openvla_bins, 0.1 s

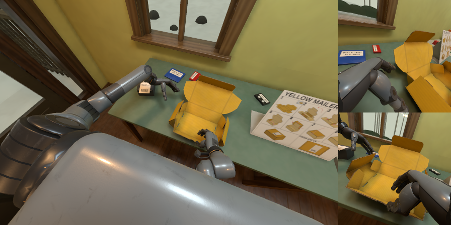R 166 143 623, -31 20 93, 44 -83 33, 34, tips 17 22 123, 26 71 124, 6 73 124, -15 73 121. L 17 -120 734, 49 83 29, -66 56 -50, 96, tips 17 13 122, 29 -104 124, 6 -107 125, -18 -107 121. Base. Head 21 60. Camera 694, 0 -50 -87

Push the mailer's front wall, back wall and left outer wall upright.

128 132 133 133 131 131 87 128 123 129 128 132 129 128 129 130 128 128 128 136 134 138 126 133 126 255 128 128 128 128 128 128 128 128 128 128 128 128 128 128 128 128 128
